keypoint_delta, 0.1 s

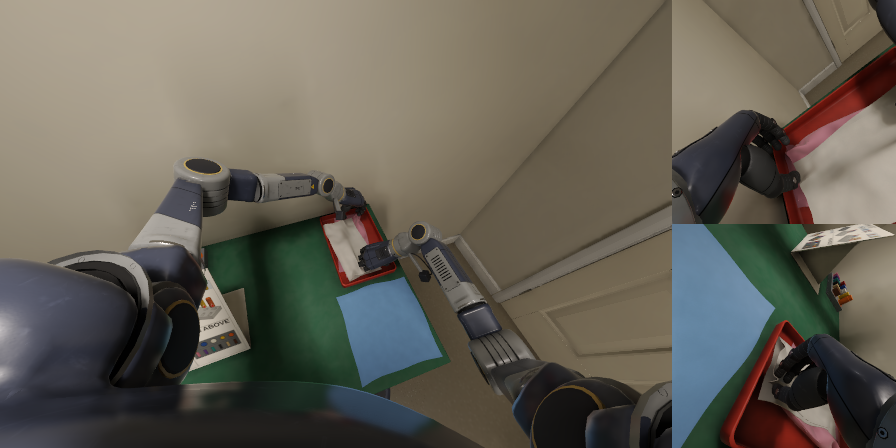R 121 723 311, -7 97 23, -95 0 -30, 8, tips 16 36 125, 21 58 125, 4 58 126, -13 56 122, -28 59 109. L 59 675 497, -3 100 8, -94 0 -34, 40, tips 15 -20 124, 21 -74 125, 4 -74 125, -13 -75 122, -28 -77 109. Base. Head 12 56. Camera 758, 0 83 56, 100 0 0

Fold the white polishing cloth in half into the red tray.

R501500500492499498506499503t499505500i500495500m500494500r500494500l500494500 L500500500496500498504500502t500500500i500500500m500500500r500500500l500500500 B500500500
